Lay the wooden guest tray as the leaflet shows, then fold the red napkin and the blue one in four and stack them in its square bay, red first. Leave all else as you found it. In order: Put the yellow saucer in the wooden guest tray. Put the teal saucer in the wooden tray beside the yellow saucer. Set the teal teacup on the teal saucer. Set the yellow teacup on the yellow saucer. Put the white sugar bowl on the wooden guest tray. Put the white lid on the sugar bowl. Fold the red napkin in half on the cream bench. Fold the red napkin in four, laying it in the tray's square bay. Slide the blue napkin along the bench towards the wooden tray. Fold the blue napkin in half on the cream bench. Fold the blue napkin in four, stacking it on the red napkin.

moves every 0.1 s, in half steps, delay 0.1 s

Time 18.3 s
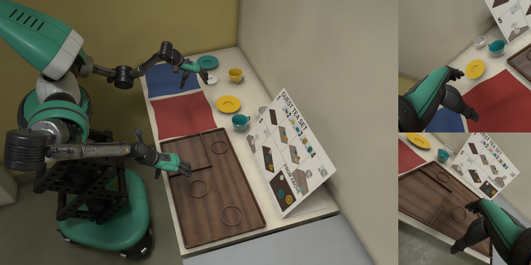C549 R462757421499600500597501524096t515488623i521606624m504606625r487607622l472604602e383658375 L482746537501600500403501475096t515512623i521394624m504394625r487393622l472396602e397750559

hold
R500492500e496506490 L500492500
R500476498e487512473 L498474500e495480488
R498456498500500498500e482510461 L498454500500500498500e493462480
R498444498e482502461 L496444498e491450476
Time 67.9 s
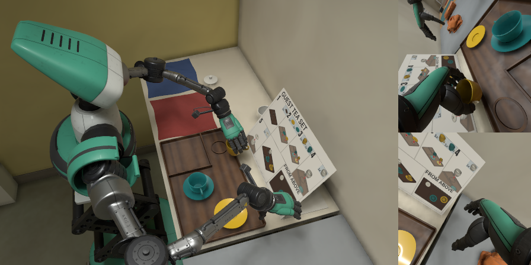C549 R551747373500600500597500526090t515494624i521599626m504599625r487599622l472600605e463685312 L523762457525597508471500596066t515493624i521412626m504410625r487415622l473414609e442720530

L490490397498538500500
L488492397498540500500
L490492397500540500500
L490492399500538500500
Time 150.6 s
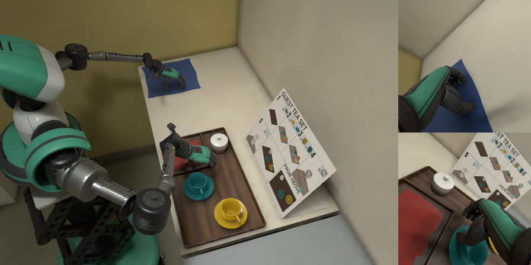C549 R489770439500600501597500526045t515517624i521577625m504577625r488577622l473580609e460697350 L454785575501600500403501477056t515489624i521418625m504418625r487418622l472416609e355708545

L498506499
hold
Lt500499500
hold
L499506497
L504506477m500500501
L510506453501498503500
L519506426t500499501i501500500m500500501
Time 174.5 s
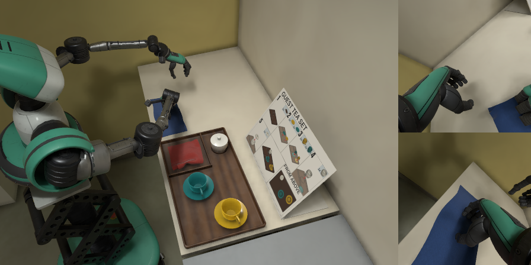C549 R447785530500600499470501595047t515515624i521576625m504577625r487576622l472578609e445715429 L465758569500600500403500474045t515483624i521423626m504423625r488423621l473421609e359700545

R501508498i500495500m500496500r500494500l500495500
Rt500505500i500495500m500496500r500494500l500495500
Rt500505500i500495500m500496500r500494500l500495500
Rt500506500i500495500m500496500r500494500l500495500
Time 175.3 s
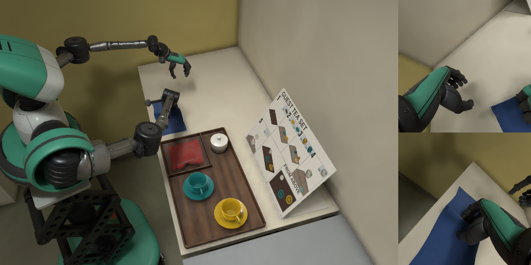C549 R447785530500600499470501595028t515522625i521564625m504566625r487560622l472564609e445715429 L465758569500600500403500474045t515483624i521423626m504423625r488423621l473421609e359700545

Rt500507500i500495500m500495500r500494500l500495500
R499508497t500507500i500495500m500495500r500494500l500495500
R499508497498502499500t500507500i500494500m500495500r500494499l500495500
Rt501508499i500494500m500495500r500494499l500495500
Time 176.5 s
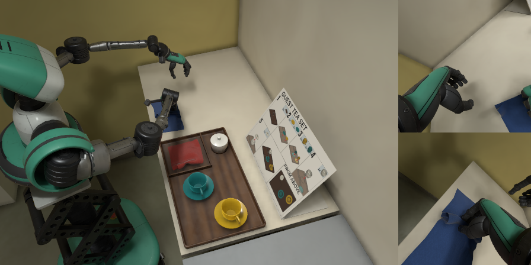C549 R446785530500600498471502596001t515535625i522551626m504551626r487547622l472549609e446714429 L465758569500600500403500474045t515483624i521423626m504423625r488423621l473421609e359700545

Rt502525491i498485494
Rm500494497
hold
hold
R501494498
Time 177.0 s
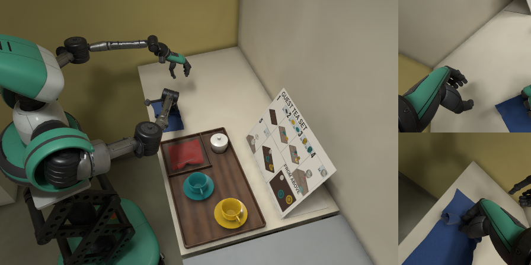C549 R446785530500600498471502596000t515536625i521551626m504551626r487547622l472549609e446714429 L465758569500600500403500474045t515483624i521423626m504423625r488423621l473421609e359700545

R501486498t503525490
R502472501
R500462500
R500460500
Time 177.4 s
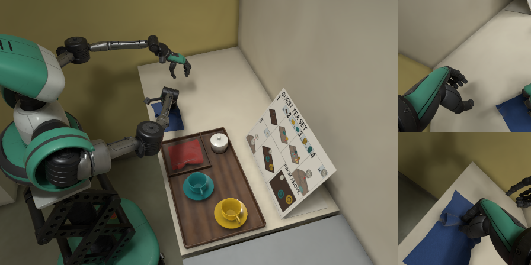C549 R447781530500600498471502596000t515536625i521551626m504551626r487547622l472549609e448712428 L465758569500600500403500474045t515483624i521423626m504423625r488423621l473421609e359700545

R498470499
R500484500
hold
hold
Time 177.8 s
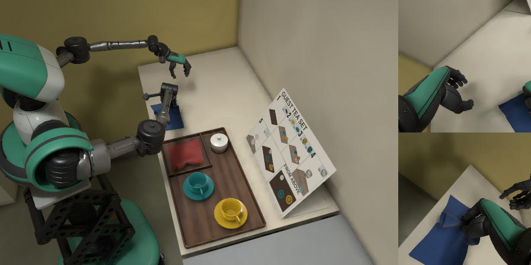C549 R447777530501600498471502596000t515536625i521551626m504551626r487547622l472549609e449710427 L465758569500600500403500474045t515483624i521423626m504423625r488423621l473421609e359699545

L500500500
hold
R500486496
R502464492
R507434483503502499500
R509410475e541454461
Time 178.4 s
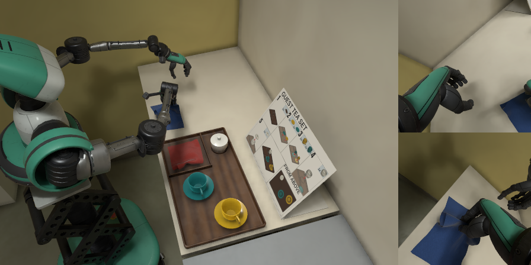C549 R447774530501600498471502596000t515536625i521551626m504551626r487547622l472549609e450709426 L465758569500600500403500474045t515483624i521423626m504423625r488423621l473421609e359700545

R517406457503504502500e548450444
R524420433
R534450411502502501500
R541480399
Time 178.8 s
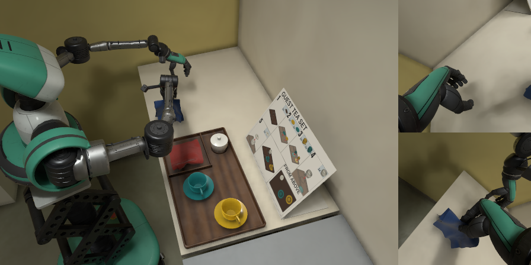C549 R450757521500600500473500596000t515536625i521551626m504551626r487547622l472549609e459701415 L465758569500600500403500474045t515483624i521423626m504423625r488423621l473421609e359699545

R545504392e531500396
R544514389e522500395
R540514392
R535512393
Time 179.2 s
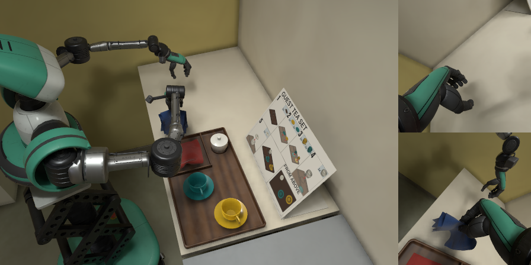C549 R459755501501600501474499596000t515536625i521551626m504551626r487547622l472549609e466700394 L465758569500600500403500474045t515483624i521423626m504423625r488423621l473421609e359700545

R530514398
R528520401
R527530407503500502500e487504412
R524544417511500504500
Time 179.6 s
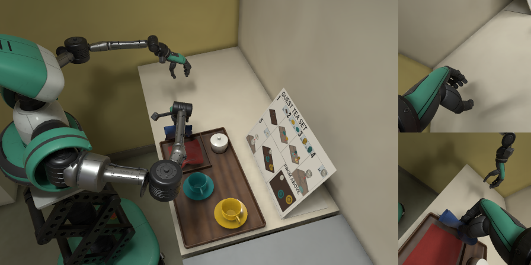C549 R465758480500600501474499596000t515536625i521551626m504551626r487547622l472549609e466701374 L465758569500600500403500474045t515483624i521423626m504423625r488423621l473421609e359699545

R522556425518500505500
R518564432520500505500
R518562436520500505500
R515556444518500505500
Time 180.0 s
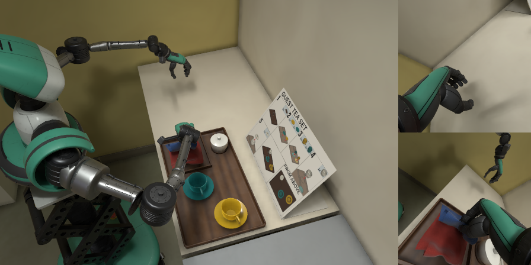C549 R469770464497599514474486595000t515536625i521551626m504551626r487547622l472549609e460706354 L465758569500600500403500474045t515483624i521423626m504423625r488423621l473421609e359700545

R516548452516500504500
R512540459512500502500
R508526470508500502500
R503512486
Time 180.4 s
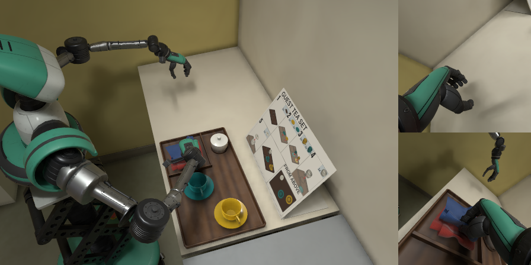C549 R472779455494597524475475594000t515536625i521551626m504552626r487547622l472549609e455710348 L465758569500600500403500474045t515483624i521423626m504423625r488423621l473421609e359700545

R502502497
hold
hold
Rt502521492i499490496m501496497r500503500l499503501
R499500497t501503498i500507501m500510500r499515502l497513502
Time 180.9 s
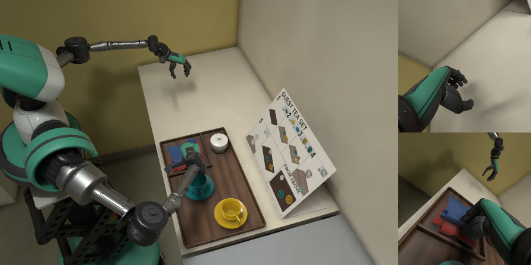C549 R472780454493597525475474593000t515536625i521551626m504552626r487547622l472549609e455710348 L465758569500600500403500474045t515483624i521423626m504423625r488423621l473421609e359700545

R499500497498500499500t500483499i500525501m500524500r498532502l498526502
R500498496492500498500t500474500i499527500m500528500r499529500l502531499
R500498496482500495500m500519499r502518498
R500496491472500493500i500511498m500509499r502507498
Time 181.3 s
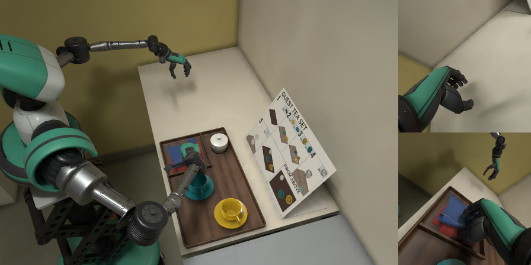C549 R473780453494598521474478594042t515519625i521575627m504577626r486578623l471578611e455709348 L465758569500600500403500474045t515483624i521423626m504423625r488423621l473421609e359700545

R502492488465500492500r501503499e520470521
R504488484462500490500
R504492481462500490500t500494500i500501500
R504494481466500490500t500498499
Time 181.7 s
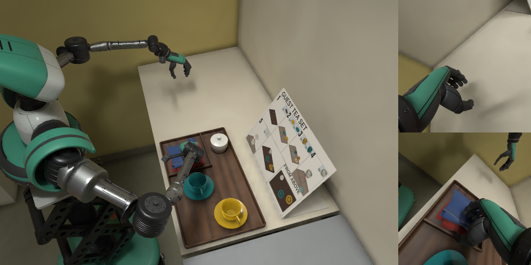C549 R473778449501600498474503596054t515512625i521582625m504582625r487582622l473584610e459704351 L465758569500600500403500474045t515483624i521423626m504423625r488423621l473421609e359700545

R505486482478500494500
R503472486t500501500
R501452489506500501500
R501438494519500504500
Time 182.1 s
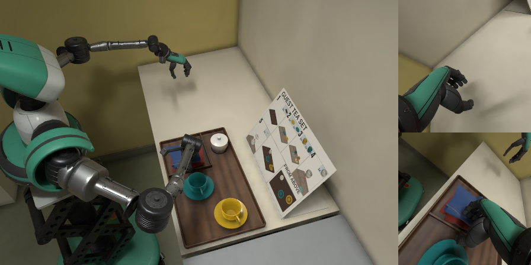C549 R475773446504599486474515596055t515512624i521582625m504582625r487582622l473584610e460701352 L465758569500600500403500474045t515483624i521423626m504423625r488423621l473421609e359700545

R503436495519500504500
R505444496511500504500
R506438497507498504500
R508430498508498502500
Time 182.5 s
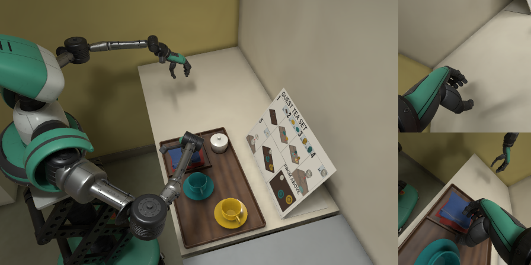C549 R475761445501600496474504596055t515512624i521582625m504582625r487582622l473584610e457698346 L465758569500600500403500474045t515483624i521423626m504423625r488423621l473421609e359700545

R506436497508500502500
R504454498
R502474497503500502500
hold
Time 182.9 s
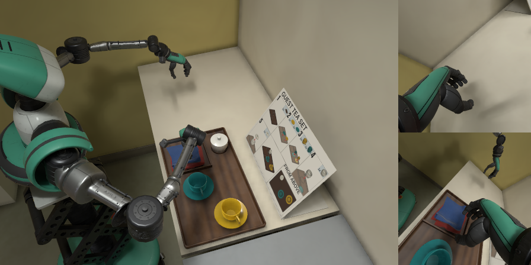C549 R476751445500600500473500596055t515512624i521582625m504582625r487582622l473584610e456695344 L465758569500600500403500474045t515483624i521423626m504423625r488423621l473421609e359700545

R500498500
hold
hold
hold
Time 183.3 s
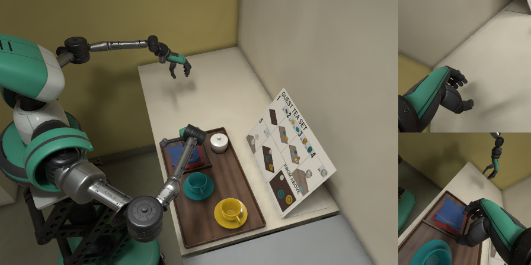C549 R476751445500600500473500596055t515512624i521582625m504582625r487582622l473584610e456695344 L465758569500600500403500474045t515483624i521423626m504423625r488423621l473421609e359700545

hold
hold
hold
hold
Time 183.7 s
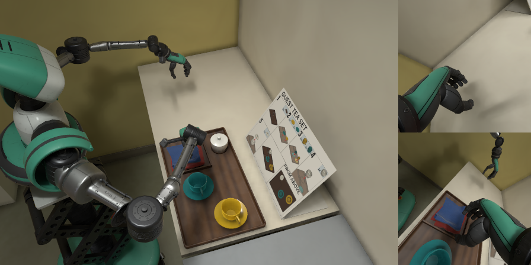C549 R476751445500600500473500596055t515512624i521582625m504582625r487582622l473584610e456695344 L465758569500600500403500474045t515483624i521423626m504423625r488423621l473421609e359700545

hold
hold
hold
hold
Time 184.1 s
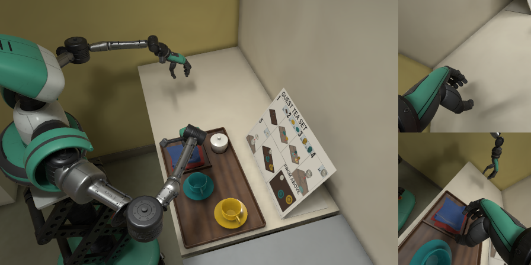C549 R476751445500600500473500596055t515512624i521582625m504582625r487582622l473584610e456695344 L465758569500600500403500474045t515483624i521423626m504423625r488423621l473421609e359700545

done
